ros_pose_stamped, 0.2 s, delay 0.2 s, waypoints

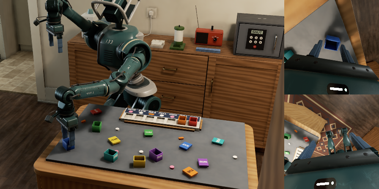R 415 31 296, 0 0 -100, 0 -100 0, 110. L 566 517 52, -2 0 -100, 5 -100 0, 58. Base. Camera 1060 1808 905, -50 -75 -43, -84 54 3
right_pose: {position: {x: 0.4154, y: 0.0310, z: 0.2958}, orientation: {x: -1.000, y: 0.000, z: 0.000, w: 0.000}}
right_gripper: {position: 0.1100}
left_pose: {position: {x: 0.5663, y: 0.5173, z: 0.0521}, orientation: {x: 1.000, y: 0.025, z: -0.008, w: 0.000}}
left_gripper: {position: 0.0581}
base: {forward: 0.0000, left: 0.0000, turn_left: 0.000}

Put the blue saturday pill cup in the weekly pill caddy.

right_pose: {position: {x: 0.4153, y: 0.0311, z: 0.2958}, orientation: {x: -1.000, y: 0.000, z: 0.000, w: 0.000}}
left_pose: {position: {x: 0.5666, y: 0.5174, z: 0.0439}, orientation: {x: 1.000, y: 0.025, z: -0.007, w: 0.001}}
base: {forward: 0.0000, left: -0.0001, turn_left: 0.000}
